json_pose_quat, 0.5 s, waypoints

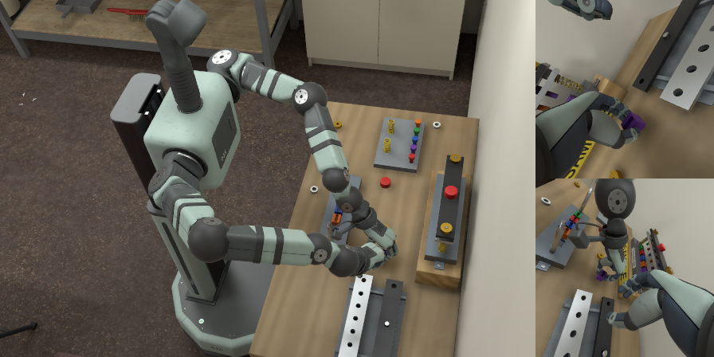R 560 -243 158, -1 0 -100, 49 87 0, 36, tips 13 15 105, 20 63 105, 5 64 106, -9 34 55. L 579 -129 44, 1 0 -100, -97 25 -1, 18, tips 13 -25 104, 19 -56 105, 5 -55 105, -8 -34 52. Base. Camera 685 -955 1461, -27 56 -78, 95 28 -13
{"right": {"position": [0.560, -0.243, 0.158], "rotation": [0.003, -0.256, -0.967, 0.000], "gripper": 0.036, "thumb": [0.013, 0.015, 0.105], "index": [0.020, 0.063, 0.105], "middle": [0.005, 0.064, 0.106], "ring": [-0.009, 0.034, 0.055]}, "left": {"position": [0.579, -0.129, 0.044], "rotation": [0.001, -0.612, 0.791, -0.003], "gripper": 0.018, "thumb": [0.013, -0.025, 0.104], "index": [0.019, -0.056, 0.105], "middle": [0.005, -0.055, 0.105], "ring": [-0.008, -0.034, 0.052]}, "base": [0.000, 0.000, 0.000]}

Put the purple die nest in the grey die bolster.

{"right": {"position": [0.559, -0.243, 0.158], "rotation": [0.003, -0.260, -0.966, -0.002], "thumb": [0.013, 0.014, 0.105], "ring": [-0.009, 0.034, 0.056]}, "left": {"position": [0.514, -0.106, 0.132], "rotation": [0.000, -0.654, 0.756, -0.002], "gripper": 0.003, "thumb": [0.013, -0.037, 0.101], "index": [0.019, -0.049, 0.103], "middle": [0.005, -0.048, 0.103], "ring": [-0.008, -0.034, 0.049]}, "base": [0.001, 0.000, 0.000]}
